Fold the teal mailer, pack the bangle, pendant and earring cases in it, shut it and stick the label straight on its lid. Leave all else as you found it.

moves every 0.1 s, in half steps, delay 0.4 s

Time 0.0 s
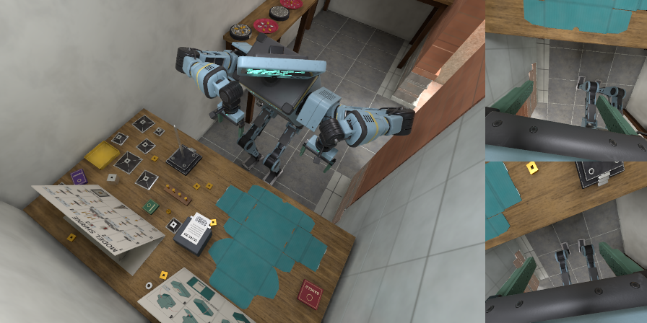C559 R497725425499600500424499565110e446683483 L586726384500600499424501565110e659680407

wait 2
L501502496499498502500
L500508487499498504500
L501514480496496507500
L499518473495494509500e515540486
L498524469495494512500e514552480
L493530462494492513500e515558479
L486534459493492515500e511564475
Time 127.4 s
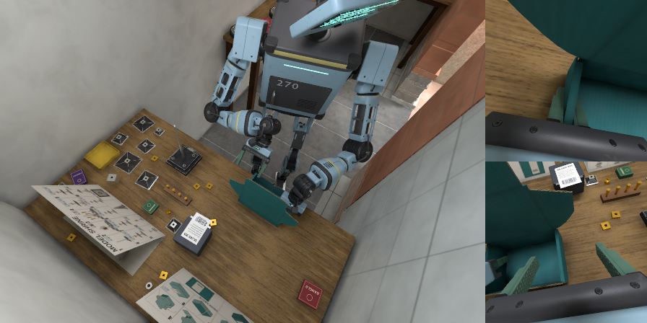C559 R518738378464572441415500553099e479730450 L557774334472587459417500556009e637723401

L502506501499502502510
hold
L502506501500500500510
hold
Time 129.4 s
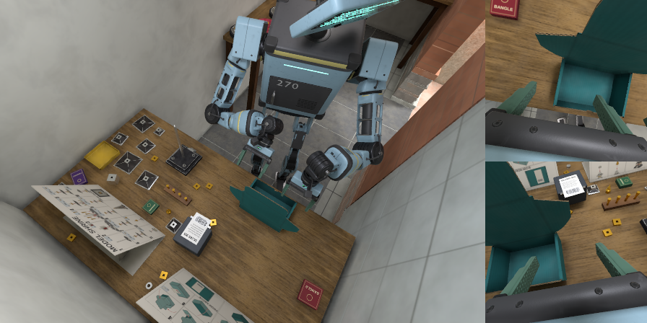C559 R518735376462571440415499553099e480729448 L562732342480594471417500556099e639710390

hold
R501500498
hold
R500498500
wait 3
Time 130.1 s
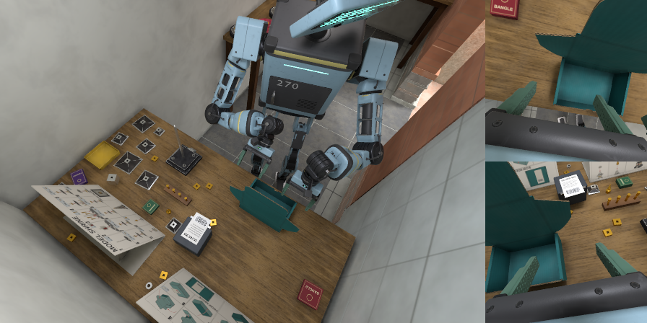C559 R519735376462571440415499553099e480729448 L562732343480594471417500556099e639710389

R497504510504490498500 L513492488
R492506522513478498500 L529482469500498500500
R486508538521462497500 L547468445497494500500
R484512549528450495500e428480541 L561462426496492502500
R483512554529446494500e423472544 L566462411495490503500
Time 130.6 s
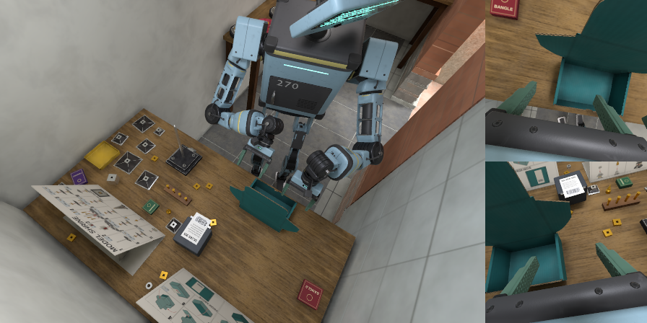C559 R519735376463571440415499552099e479729449 L562732342480594471417500556099e639710389

R483512554531446495500 L562472403492486503500
R483512554531444495500 L555490397490482505500
R483512551528448495500 L541512400490484505500
R485510542524458497500 L527524426493488502500
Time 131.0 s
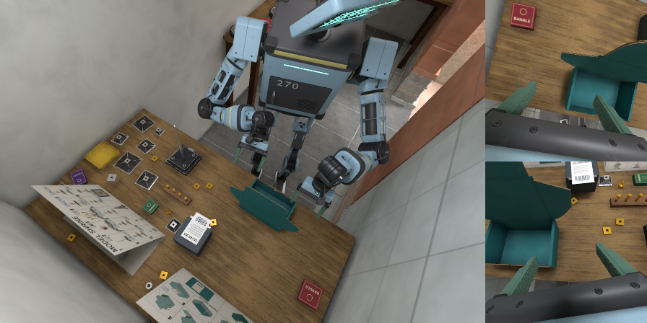C559 R515737385483581444403496523099e465725458 L573725329481593469415500552099e645704386

R490506531518470497500 L518524455494492500500
R495502515510486498500 L510516479
hold
R500500500500500500500
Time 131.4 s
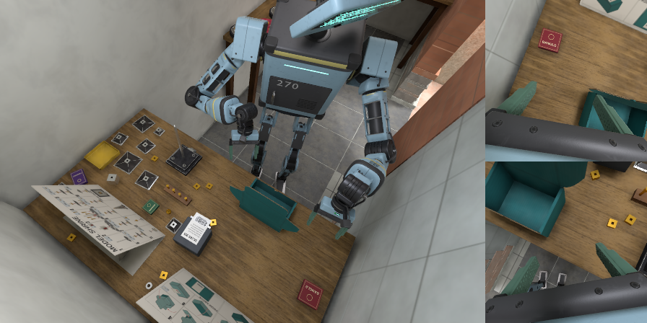C559 R512740397505592461402498482099e453717465 L584725307482591462409500542099e644699383

hold
hold
hold
B504501499
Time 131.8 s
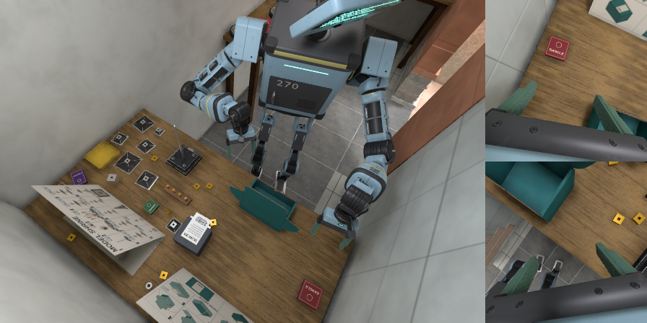C559 R511740400510594467404500472099e451716466 L586727303483590460408500540099e644699383

B516503495
B531505489
B544507485
B551508483
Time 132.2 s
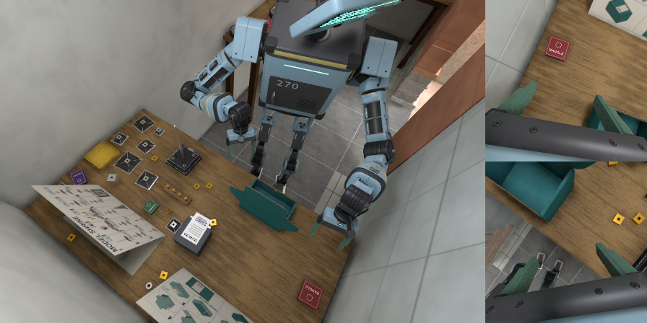C559 R511740400510594467404500472099e451716466 L585727303483590460408500540099e644699383

B552508483
B545507485
B532505489
B516502494
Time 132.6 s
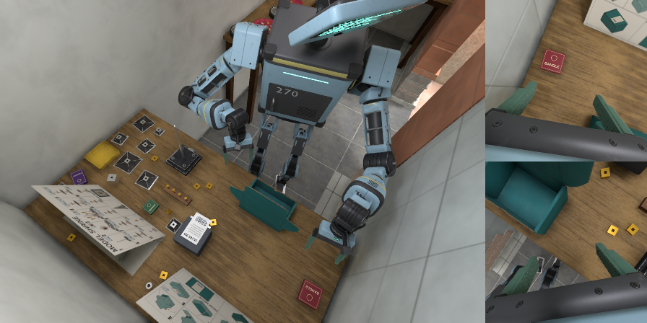C559 R506740384508594467403500476099e449716453 L577728285481590460410500544099e638699362

hold
hold
hold
hold
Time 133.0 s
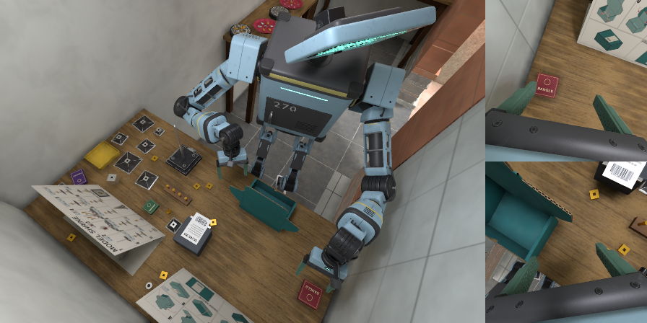C559 R501740371507594467402501480099e447716443 L568728269480590462412500547099e632699345

hold
hold
hold
L507516495
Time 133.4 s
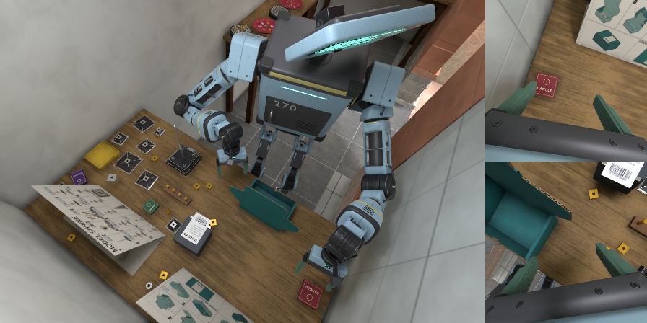C559 R501740373507594466402500480099e447716443 L568727271480590461412500547099e633699346

L515540489500500500508
L527570481
L536590476500500500511
L541602474
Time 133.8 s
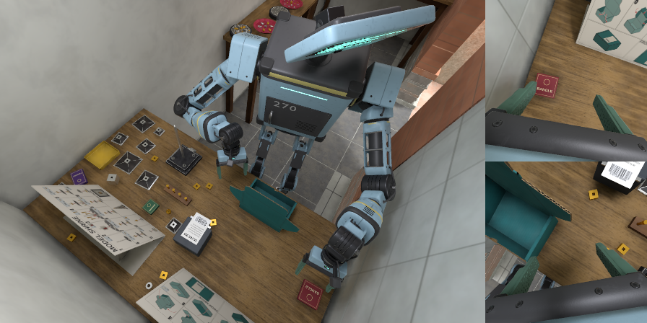C559 R501740372507594466402500480099e447716443 L568727270480590461412500547099e633699345

L539598473
L531576479
L519548487497500500500
L508524494
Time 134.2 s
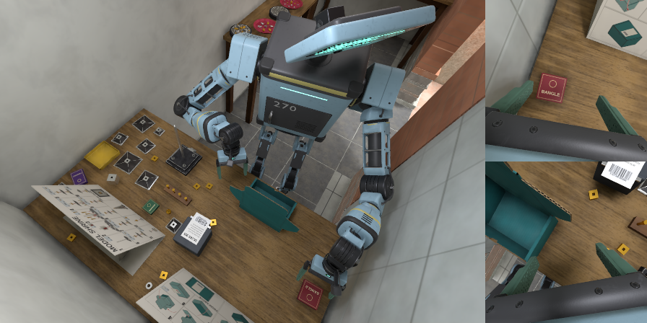C559 R501740372507594466402500480099e447716443 L575744266480590462412500547110e634703348

hold
hold
hold
L497520503
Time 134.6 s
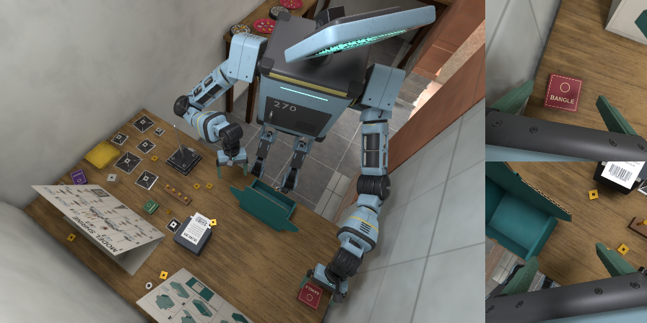C559 R501740372507594466402500480099e447716443 L581760262479590461412500548110e633707350

L493540508502500501500
L494556510
L496558507
L499554504
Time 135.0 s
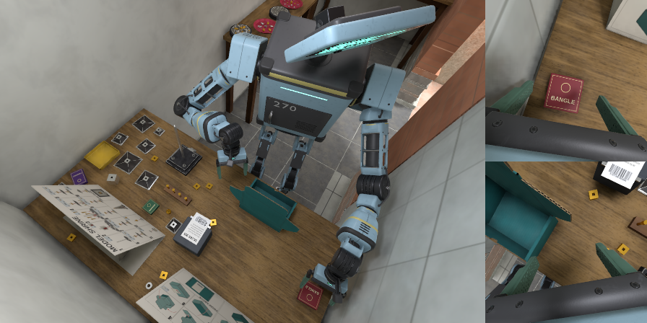C559 R501740372507594466402500480099e447716443 L580761262479590461412500548110e632707350

L500540500500500500490
L498520499
hold
L500500500
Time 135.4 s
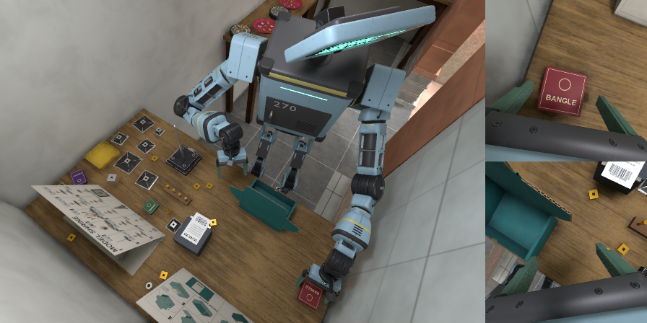C559 R501740372507594466402500480099e447716443 L579773264479590462412499548110e628710352

L502500501500500500490
hold
L500500500500500500490
hold
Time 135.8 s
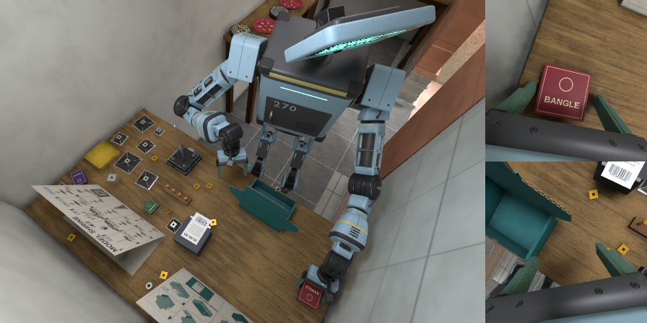C559 R501740372507594466402500480099e447716443 L579776263479590462412499548100e626710352

L500500500500500500490
L500500500500500500490
L500500500500500500490
hold
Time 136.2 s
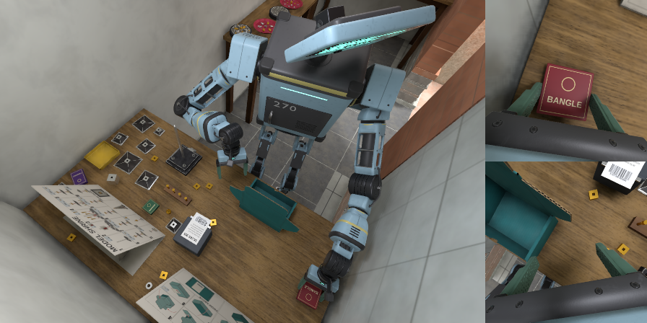C559 R501740372507594466402500480099e447716443 L579776264479590462412499548081e627710352

L500496500
L500476500
L500454500
L500444500
L499448502
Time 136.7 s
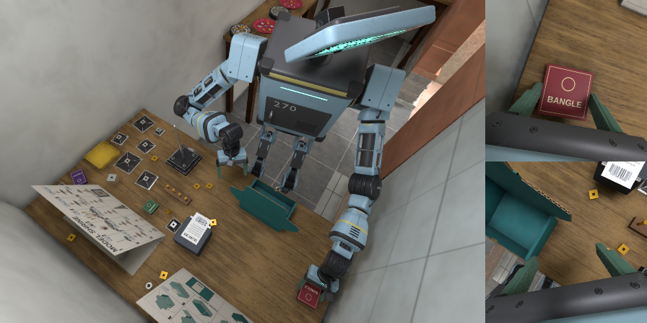C559 R501740372507594466402500480099e447716443 L579776264479590462412499548079e627710352

L500468500
hold
hold
hold
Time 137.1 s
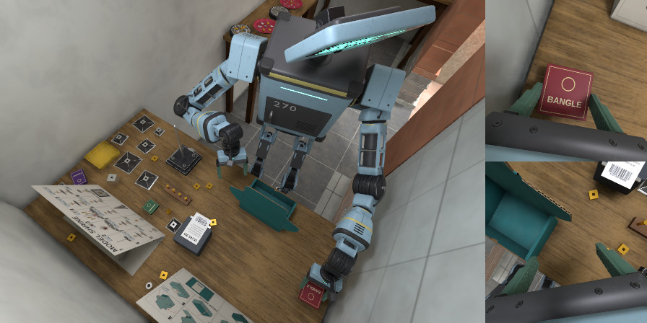C559 R501740372507594466402500480099e447716443 L579765264479590462412500548079e631709351

B499499500
B498495500
L499498502 B496487500
B494479500
B494476499
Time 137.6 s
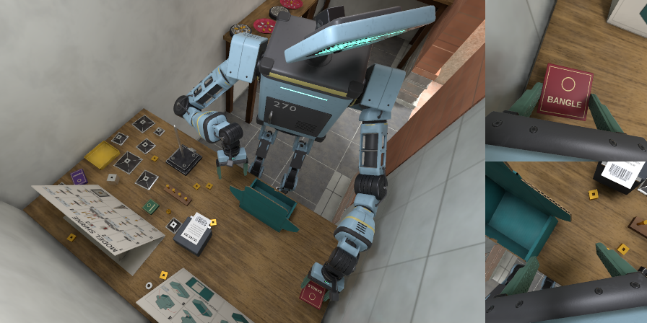C559 R501740372507594466402500480099e447716443 L579764264479590462412499548079e632709351

B494478499
B496484500
hold
hold
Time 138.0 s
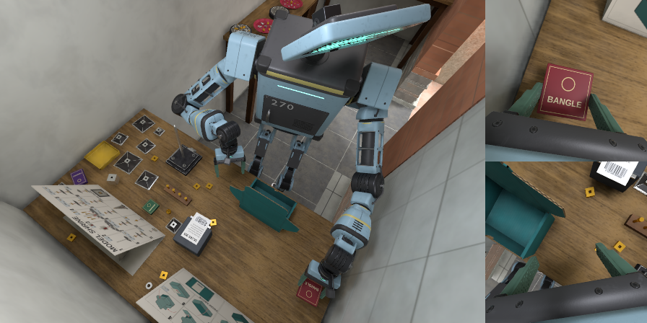C559 R496740376507594466402500480099e440716448 L574764268479590462412499548079e625709356

hold
hold
hold
hold
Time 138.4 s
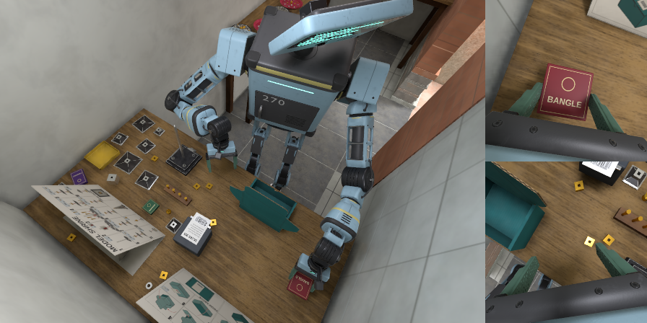C559 R490740379507594466402501480099e436716450 L568763271479590462412500548079e621709358

hold
hold
L502478507
L500452516500502500500
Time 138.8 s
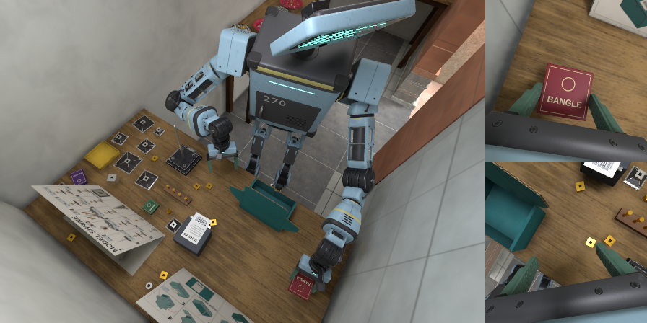C559 R491740379507594466402500480099e437716450 L569763271479590462412499548079e621709358

L498422530
L496398544500502500500
L497386553501504498500
L495388559503504500500
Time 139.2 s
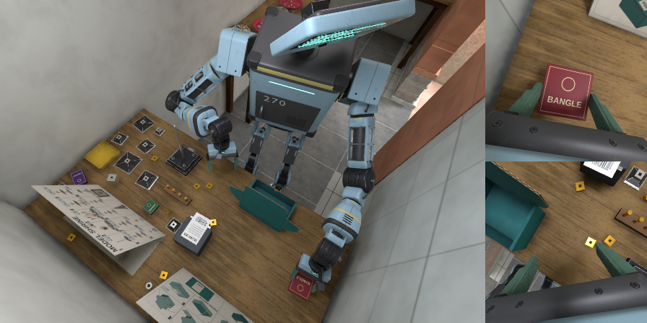C559 R491740379507594466402500480099e437716450 L569760271479590462412500548079e624709358

L493390563
L495392570501504498500
L498402582
L504418593503504500500
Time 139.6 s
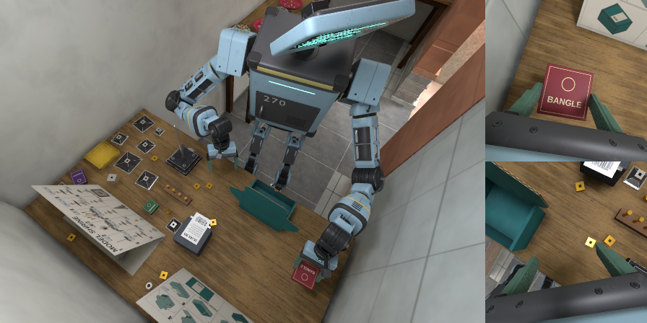C559 R491740379507594466402500480099e437716450 L569738281478590461413500549079e633707358

L510450608e540496508
L513486620501502498500e568484516
L512528621501504498500e573494526
L507558614503504500500e554518538
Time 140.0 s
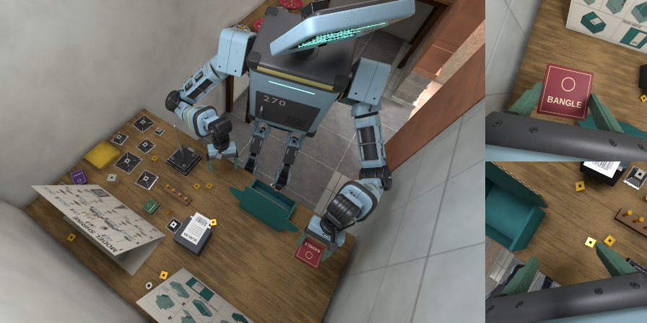C559 R491740379507594466402500480099e437716450 L568715298478590462414500550079e638704358

L492582604
L474586588503504500500
L444586568
L420580553
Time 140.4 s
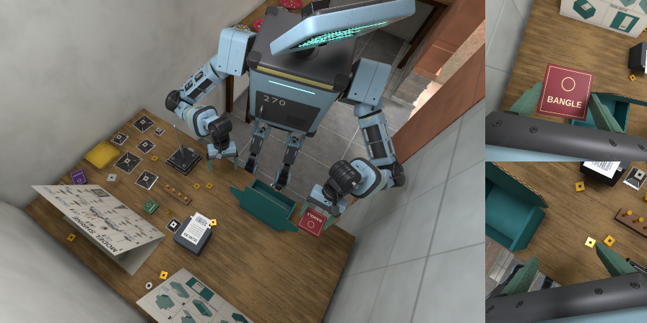C559 R491740379507594466402500480099e437716450 L571715322477589461415501552079e651705363

L406572545
L404568544
L421576540
L443586530e464532524
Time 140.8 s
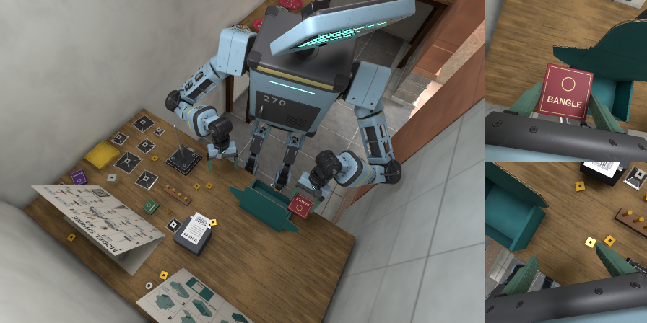C559 R491740379507594466402500480099e437716450 L563733340477590463416500554079e645716370

L469592515e485530532
L489590498e501526535
L498582493
L500572494
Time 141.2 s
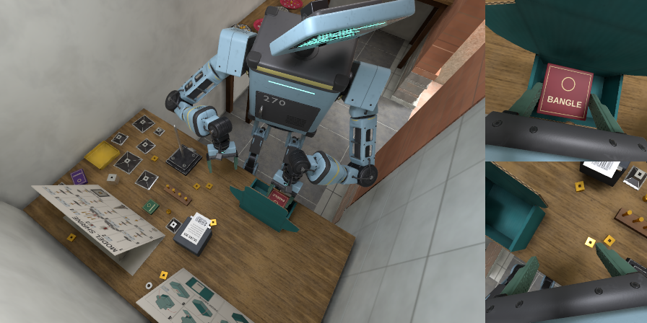C559 R491740379507594466402500480099e437716450 L544750349477590463416500554079e631725374

L503554497
L503532500
L501514498
L502508501501500498510
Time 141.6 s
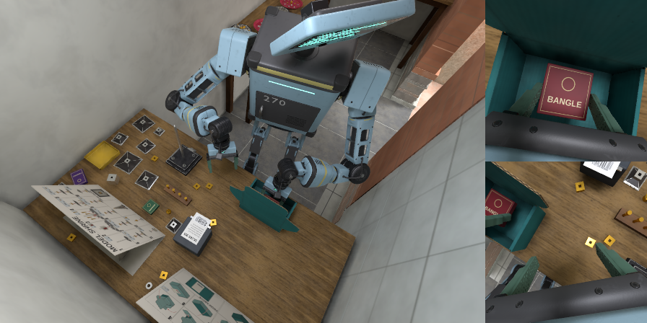C559 R491740379507594466402500480099e437716450 L540769350477590463416500554079e631730380

hold
hold
hold
L501500498500500500511
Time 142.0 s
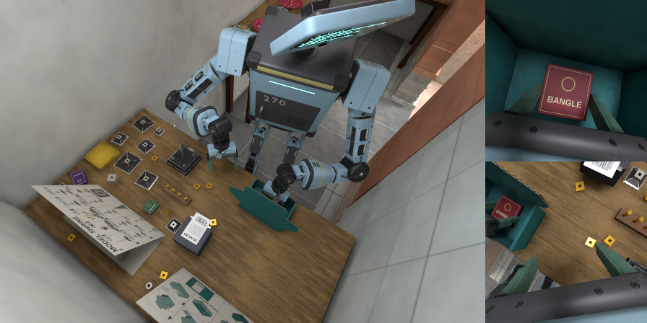C559 R491740379507594466402500480099e437716450 L540774349475589462416500554079e631731382

hold
hold
hold
L500496500
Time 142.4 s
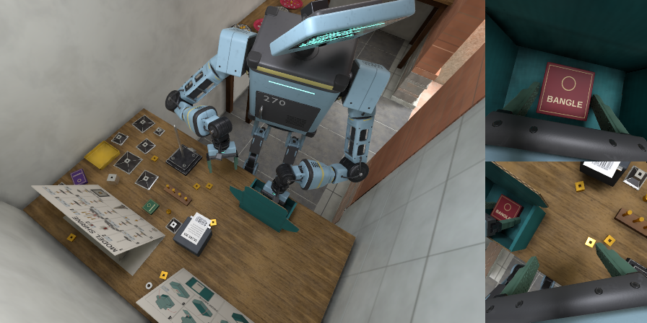C559 R491740379507594466402500480099e437716450 L541775350477590463416500554089e631731382

L500476503
L502450504
L503414505
L503390508e492478467
L502404507
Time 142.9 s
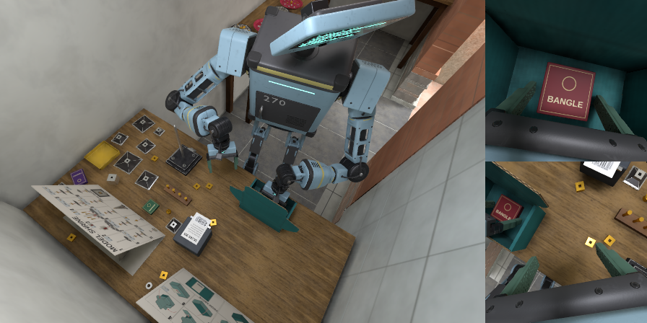C559 R491740379507594466402500480099e437716450 L541775349477590463416500554100e631731382

L502436504
L502468501
L500490500
hold
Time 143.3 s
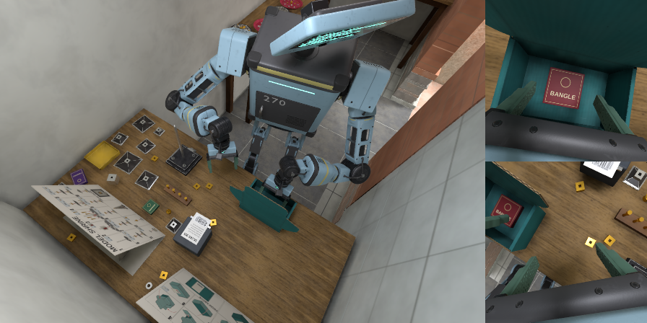C559 R491740379507594466402500480099e437716450 L542755351476590463416500554100e630727376

L500500500
R497496500 L502498501500502500500
R486484501 L506492508501508498500
R470466504500502500500 L511484518505514497500
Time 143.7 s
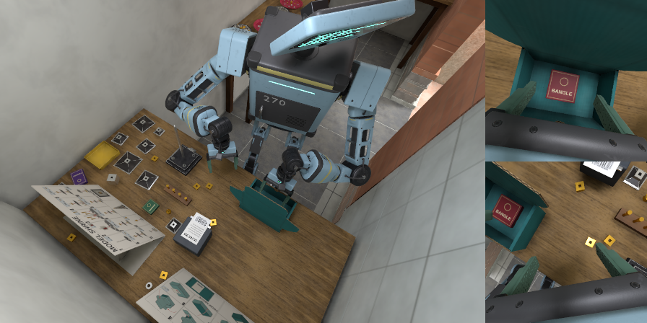C559 R491740379507594466402500480099e437716450 L542749351476590463416500554100e629726375

R448438505500508500500 L519470530508524494500
R429416505499514502500 L526462538509532492500
R418410503499524502500e447424513 L524468534508528494500
R409416498497534500500e443408517 L517480523507520495500
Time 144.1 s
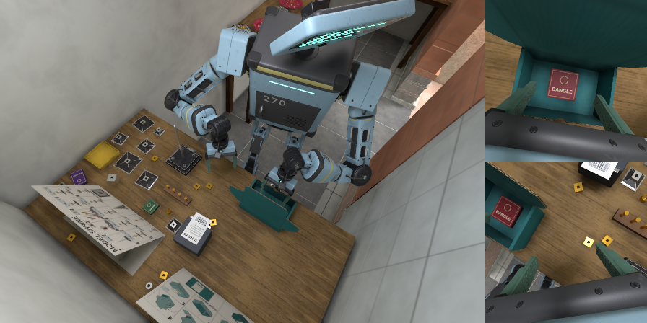C559 R488736379507594466402500480099e434713451 L543747353476591466419500559100e630725374

R397432488496542502500e455418525 L509490511504510495500
R390450477497544503500e473444522 L502496504501504498500
R385466468497542503500e485466514 L497498500
R384484461499538502500
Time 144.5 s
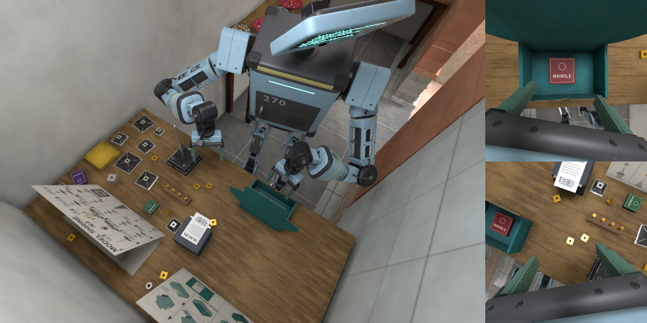C559 R470717380500593464400500498099e424698454 L548740360474594476432500574100e634722371

R382488457497536503500
R381488458495536503500
R382490462496540502500
R380490465496546505500
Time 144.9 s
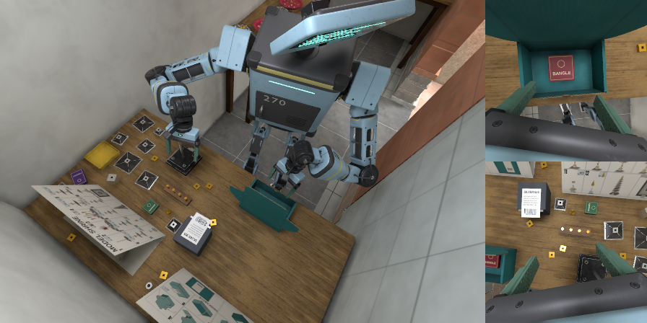C559 R445710373488593465405499530099e419689457 L549740361474594477434500575100e634722371

R382492465496554505500
R389494463496558505500
R396492455496552505500
R401490449496542505500
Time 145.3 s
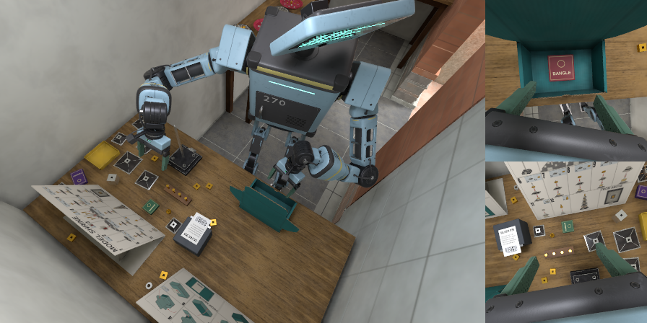C559 R421707366478592467416499554099e419688455 L548740361474594477434500575100e634722371

R424492456496528505500
R451494471497516503500
R478496486500508503500
R494498495
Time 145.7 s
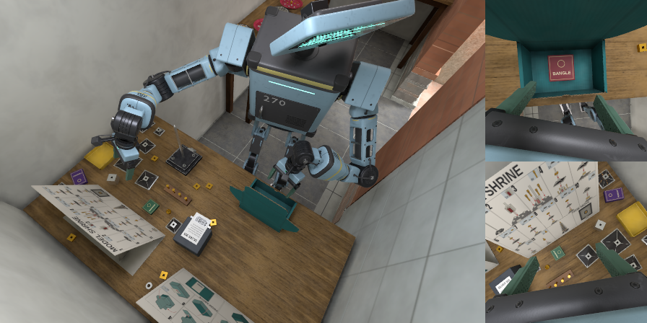C559 R394705356464591478447500585099e423686439 L548740361474594477434500575100e634722371

hold
hold
hold
hold
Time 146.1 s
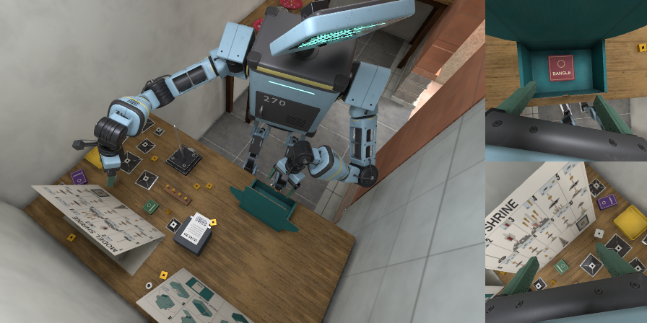C559 R388704352462590480454500589099e424684433 L548740361474594477434500575100e634722371

B500498500
B500493500
B500488500
B500483499
B499479499
B499475499
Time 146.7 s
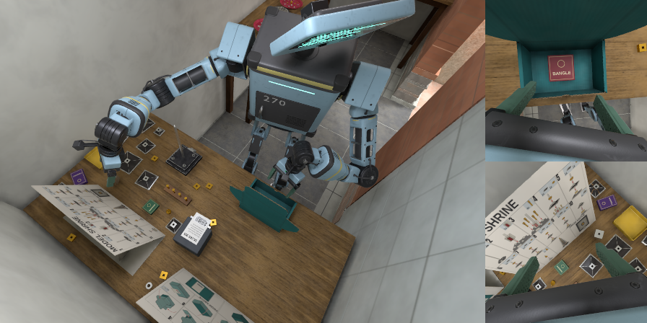C559 R387704352461590480454500589099e423684433 L548740361474594477434500575100e632722371

B500472499
B500469499
B499467499
B499465499
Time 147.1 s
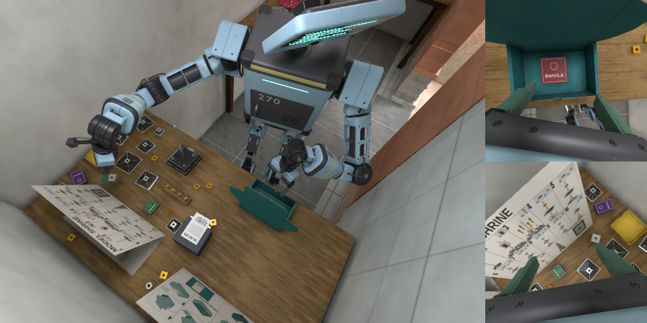C559 R381704354461590480454500589099e417684436 L541740363474594477434500575100e627722373

B499464499
L500500500 B499464498
B500464498
B500465499
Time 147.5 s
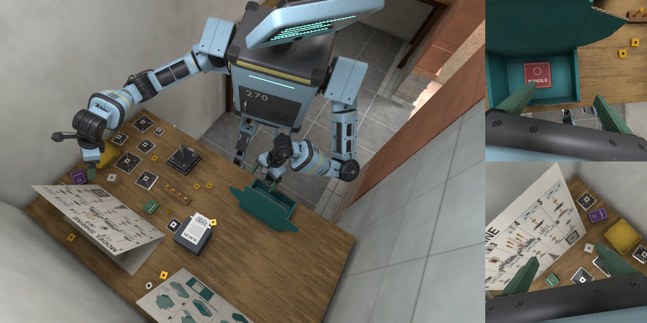C559 R366704360461590480454500589099e401684442 L526740368474594478434500575100e610722379

B499467499
B499470499
B500473499
B500476499
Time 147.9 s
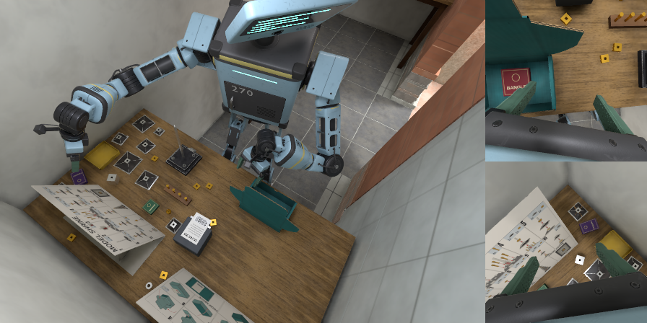C559 R350704366461590480454500589099e386684448 L511740373474594478435500576100e594722384

B499479499
B499483500
B500488500
B500494500
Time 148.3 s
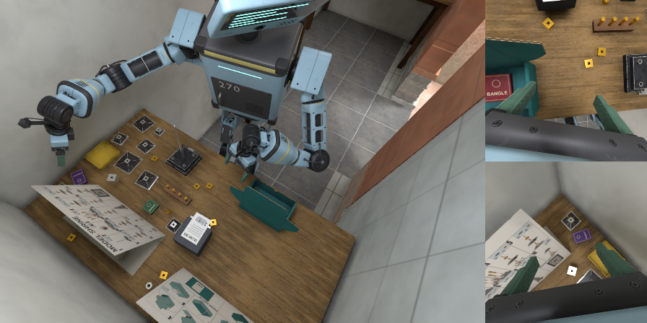C559 R337704371461590481455500589099e374684452 L498740378474594478435500576100e582722387

hold
hold
hold
hold
